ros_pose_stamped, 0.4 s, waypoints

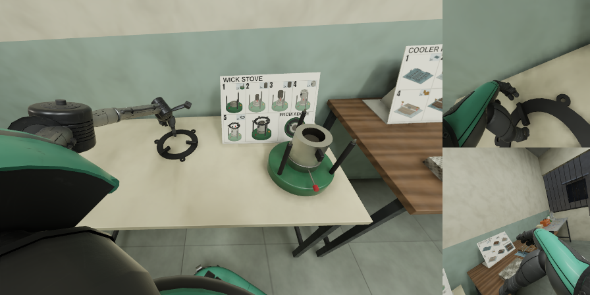R 301 -483 469, 76 49 -43, 65 -63 43, 96, tips 15 -12 123, 21 106 124, 4 106 125, -13 107 122, -28 104 102. L 542 600 37, 0 1 -100, -62 -78 -1, 68, tips 15 -6 124, 24 -88 125, 7 -89 125, -10 -41 66, -21 -39 60. Base. Head 30 43. Camera 108 42 597, 57 37 -73, 50 -87 -4
right_pose: {position: {x: 0.3011, y: -0.4827, z: 0.4689}, orientation: {x: -0.727, y: -0.431, z: -0.534, w: 0.018}}
right_gripper: {position: 0.0960}
right_thumb: {thumb_x: 0.0150, thumb_y: -0.0120, thumb_z: 0.1231}
right_index: {index_x: 0.0211, index_y: 0.1056, index_z: 0.1242}
right_middle: {middle_x: 0.0040, middle_y: 0.1063, middle_z: 0.1253}
right_ring: {ring_x: -0.0125, ring_y: 0.1067, ring_z: 0.1216}
right_little: {little_x: -0.0281, little_y: 0.1044, little_z: 0.1022}
left_pose: {position: {x: 0.5422, y: 0.5995, z: 0.0366}, orientation: {x: -0.944, y: 0.329, z: 0.002, w: 0.004}}
left_gripper: {position: 0.0675}
left_thumb: {thumb_x: 0.0147, thumb_y: -0.0060, thumb_z: 0.1242}
left_index: {index_x: 0.0239, index_y: -0.0879, index_z: 0.1251}
left_middle: {middle_x: 0.0066, middle_y: -0.0892, middle_z: 0.1251}
left_ring: {ring_x: -0.0100, ring_y: -0.0406, ring_z: 0.0661}
left_little: {little_x: -0.0215, little_y: -0.0392, little_z: 0.0598}
base: {forward: 0.0000, left: 0.0000, turn_left: 0.000}
head: {pan: 0.525, tilt: 0.751}

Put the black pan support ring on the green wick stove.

right_pose: {position: {x: 0.3006, y: -0.4834, z: 0.4693}, orientation: {x: -0.727, y: -0.431, z: -0.534, w: 0.017}}
left_pose: {position: {x: 0.5418, y: 0.5999, z: 0.0128}, orientation: {x: -0.945, y: 0.328, z: -0.002, w: 0.003}}
left_gripper: {position: 0.0423}
left_thumb: {thumb_x: 0.0148, thumb_y: -0.0194, thumb_z: 0.1242}
left_index: {index_x: 0.0239, index_y: -0.0732, index_z: 0.1251}
left_middle: {middle_x: 0.0066, middle_y: -0.0751, middle_z: 0.1251}
left_ring: {ring_x: -0.0100, ring_y: -0.0406, ring_z: 0.0656}
left_little: {little_x: -0.0211, little_y: -0.0393, little_z: 0.0593}
